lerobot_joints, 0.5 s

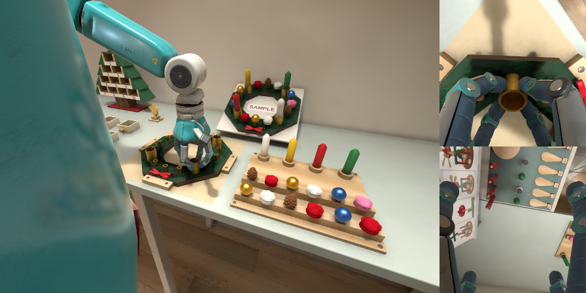R joints 101 56 -73 74 -74 104 133, 521 -255 406, 0 0 -100, 0 100 0, 126, tips 0 -73 123, 72 0 123, 0 72 123, -72 0 123. L joints 19 88 -51 122 -111 63 -100, 286 436 35, 0 0 -100, -81 -58 0, 22, tips 0 17 123, 17 0 123, 0 -18 123, -18 0 123. Torso joints 554. Base. Head 57 31. Camera 126 75 314, 47 72 -51, 83 -55 0
{"right_j1.pos": 100.9, "right_j2.pos": 55.6, "right_j3.pos": -72.5, "right_j4.pos": 74.5, "right_j5.pos": -74.1, "right_j6.pos": 104.2, "right_j7.pos": 132.6, "right_grip.pos": 100, "right_thumb_x.pos": 0.0, "right_thumb_y.pos": -72.6, "right_thumb_z.pos": 123.2, "right_index_x.pos": 72.4, "right_index_y.pos": 0.0, "right_index_z.pos": 123.3, "right_middle_x.pos": 0.0, "right_middle_y.pos": 72.4, "right_middle_z.pos": 123.3, "right_ring_x.pos": -72.4, "right_ring_y.pos": 0.0, "right_ring_z.pos": 123.3, "left_j1.pos": 18.6, "left_j2.pos": 87.5, "left_j3.pos": -51.5, "left_j4.pos": 122.1, "left_j5.pos": -111.3, "left_j6.pos": 62.9, "left_j7.pos": -100.3, "left_grip.pos": 17, "left_thumb_x.pos": 0.0, "left_thumb_y.pos": 17.2, "left_thumb_z.pos": 123.0, "left_index_x.pos": 17.2, "left_index_y.pos": 0.0, "left_index_z.pos": 122.9, "left_middle_x.pos": 0.0, "left_middle_y.pos": -18.3, "left_middle_z.pos": 122.9, "left_ring_x.pos": -18.3, "left_ring_y.pos": 0.0, "left_ring_z.pos": 122.6, "t1.pos": 554.2, "forward.pos": 0.0, "left.pos": 0.0, "turn_left.pos": 0.0, "pan.pos": 56.6, "tilt.pos": 30.9}

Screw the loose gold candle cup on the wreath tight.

{"right_j1.pos": 100.9, "right_j2.pos": 55.6, "right_j3.pos": -72.5, "right_j4.pos": 74.5, "right_j5.pos": -74.1, "right_j6.pos": 104.2, "right_j7.pos": 132.7, "right_grip.pos": 100, "right_thumb_x.pos": 0.0, "right_thumb_y.pos": -72.5, "right_thumb_z.pos": 123.2, "right_index_x.pos": 72.3, "right_index_y.pos": 0.0, "right_index_z.pos": 123.3, "right_middle_x.pos": 0.0, "right_middle_y.pos": 72.3, "right_middle_z.pos": 123.3, "right_ring_x.pos": -72.3, "right_ring_y.pos": 0.0, "right_ring_z.pos": 123.3, "left_j1.pos": 19.0, "left_j2.pos": 87.6, "left_j3.pos": -52.0, "left_j4.pos": 122.0, "left_j5.pos": -111.0, "left_j6.pos": 62.7, "left_j7.pos": -108.0, "left_grip.pos": 5, "left_thumb_x.pos": 0.0, "left_thumb_y.pos": 8.1, "left_thumb_z.pos": 119.2, "left_index_x.pos": 4.5, "left_index_y.pos": 0.0, "left_index_z.pos": 117.0, "left_middle_x.pos": -0.5, "left_middle_y.pos": -5.4, "left_middle_z.pos": 116.6, "left_ring_x.pos": -6.4, "left_ring_y.pos": 0.0, "left_ring_z.pos": 117.3, "t1.pos": 554.2, "forward.pos": 0.0, "left.pos": 0.0, "turn_left.pos": 0.0, "pan.pos": 56.6, "tilt.pos": 30.9}
